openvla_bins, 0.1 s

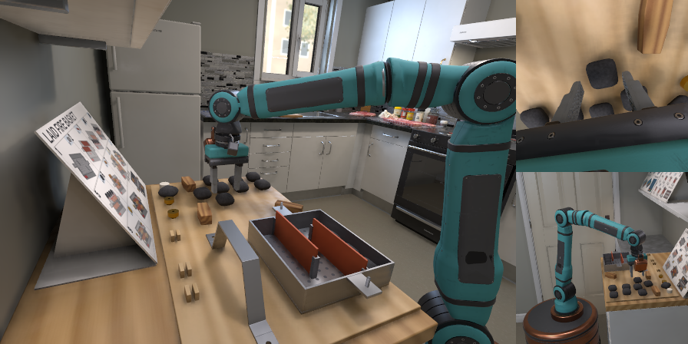R -92 43 768, -7 95 31, -88 9 -47, 57. Camera 355, 7 -94 -32

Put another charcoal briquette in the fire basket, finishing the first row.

128 128 128 129 128 128 133
